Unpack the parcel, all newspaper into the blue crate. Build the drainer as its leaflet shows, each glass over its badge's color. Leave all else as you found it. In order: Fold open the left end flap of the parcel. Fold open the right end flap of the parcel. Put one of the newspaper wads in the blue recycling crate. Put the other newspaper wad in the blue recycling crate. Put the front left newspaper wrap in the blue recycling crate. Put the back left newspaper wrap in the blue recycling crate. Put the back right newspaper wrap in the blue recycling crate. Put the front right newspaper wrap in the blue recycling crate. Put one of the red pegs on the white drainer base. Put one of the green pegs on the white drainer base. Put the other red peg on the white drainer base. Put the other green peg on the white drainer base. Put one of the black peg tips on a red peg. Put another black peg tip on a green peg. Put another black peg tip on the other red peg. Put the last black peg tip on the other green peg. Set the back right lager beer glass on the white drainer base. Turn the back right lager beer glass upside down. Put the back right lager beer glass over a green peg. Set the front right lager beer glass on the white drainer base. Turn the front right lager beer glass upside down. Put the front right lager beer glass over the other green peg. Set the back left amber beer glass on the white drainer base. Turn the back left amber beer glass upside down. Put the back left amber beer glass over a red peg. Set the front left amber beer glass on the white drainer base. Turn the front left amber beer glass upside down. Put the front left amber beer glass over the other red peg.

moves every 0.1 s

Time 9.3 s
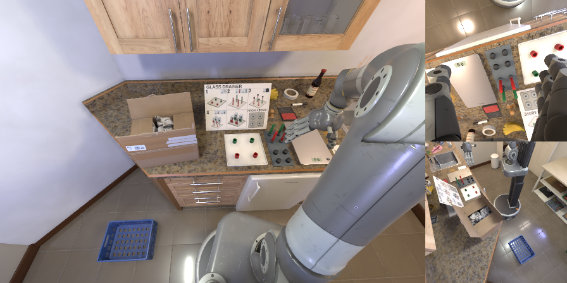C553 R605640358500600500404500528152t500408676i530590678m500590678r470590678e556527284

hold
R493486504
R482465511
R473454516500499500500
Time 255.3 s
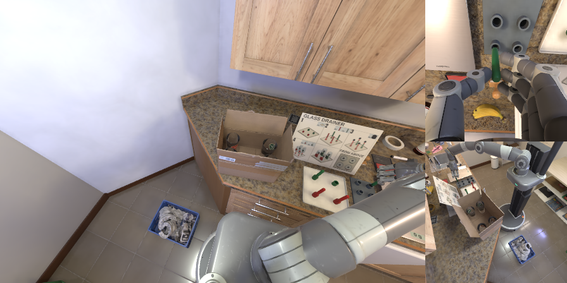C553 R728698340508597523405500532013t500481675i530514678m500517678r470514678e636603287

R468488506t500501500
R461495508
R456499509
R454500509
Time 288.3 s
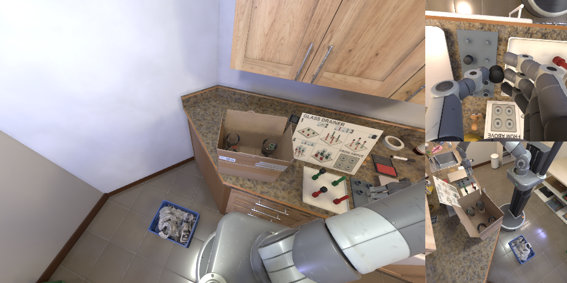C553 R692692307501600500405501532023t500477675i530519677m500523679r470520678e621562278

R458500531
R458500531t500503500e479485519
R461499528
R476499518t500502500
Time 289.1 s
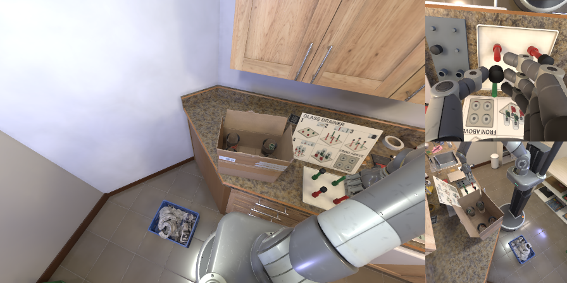C553 R674692320500600500405500532024t500476676i530520678m500523679r470521678e611554287

R497512495m500496499
R496521490t500503499i500499500
R498520492t500504499m500495499r500499500
R499514497
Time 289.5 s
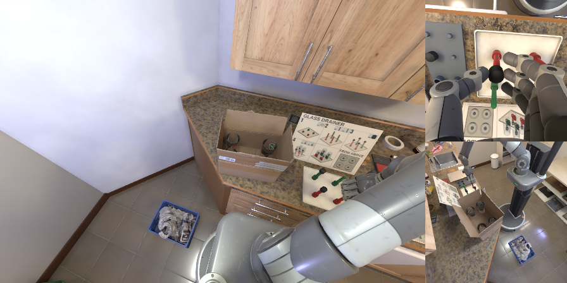C553 R673700318500600500405500532023t500476676i530520677m500523679r470521678e613557286

R499509500m500495498
R499507500
R500504500
Rt500503499m500496499
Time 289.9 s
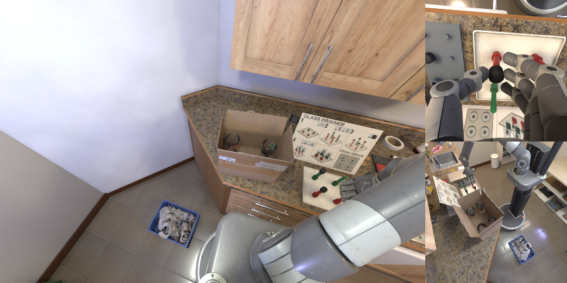C553 R673702318500600500405500532023t500476676i530519677m500522678r470521678e615559287

hold
hold
R500505500
R500509500t500502500m500496499
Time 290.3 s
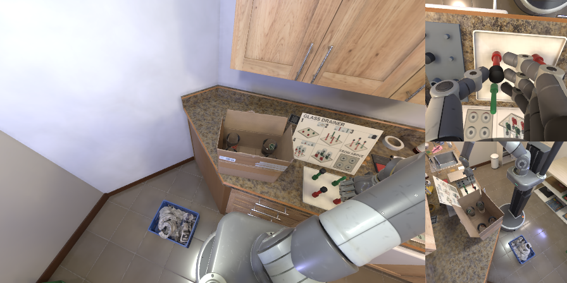C553 R673704318500600500405500532023t500476676i530519677m500523679r470521678e615559287

R500507500t500501500m500499500
Rt500499500i500501500m500501500r500501500
Rt500498500i500503500m500502500r500503500
Rt500496500i500504500m500504500r500504500
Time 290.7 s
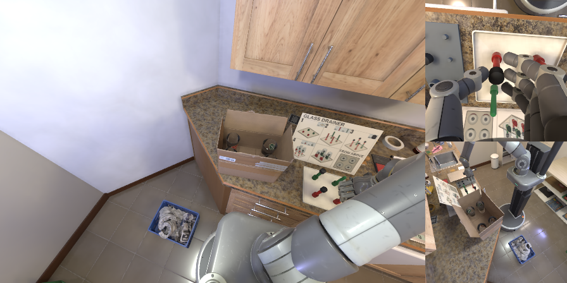C553 R673705318500600500405500532026t500475676i530521677m500524679r470522678e616560287

Rt500495500i500505500m500505500r500505500
Rt500493500i500508500m500506500r500507500
Rt500495500
hold
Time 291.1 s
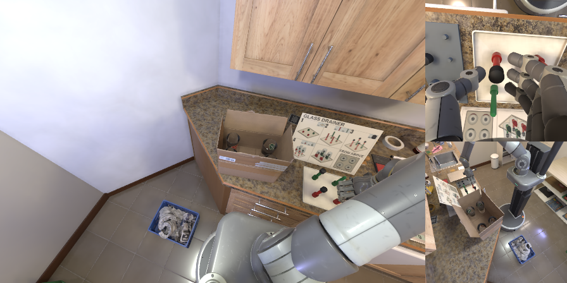C553 R673705318500600500405500532038t500469676i530528678m500530679r470529678e616560287

hold
R501497500
R504484499
R510472497
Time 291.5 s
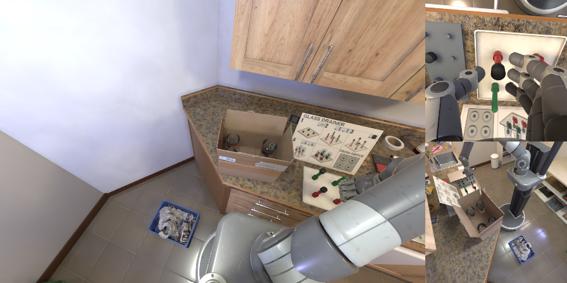C553 R674700317500600500405500532039t500468676i530529678m500531679r470530678e615559286

R524477493
R538491490
R546500488
R547501488
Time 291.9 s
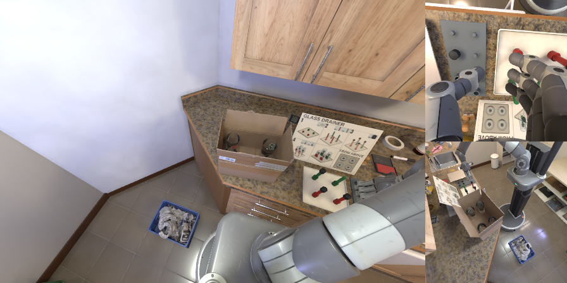C553 R691696313500600500405500532039t500468676i530529678m500531679r470530678e619563283

R546500488
R544500488
R542504489e518531498
R539509490
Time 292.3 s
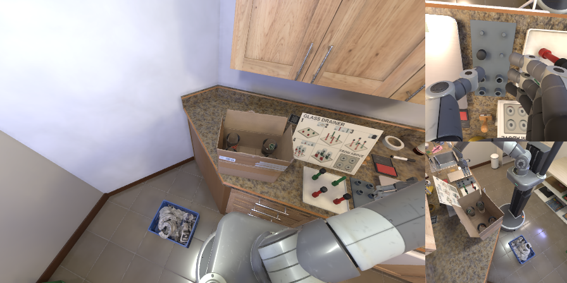C553 R710697308499600500405499532039t500468676i530529678m500531679r470530678e629576281

R531516493
R522523494
R512534496
R504540499
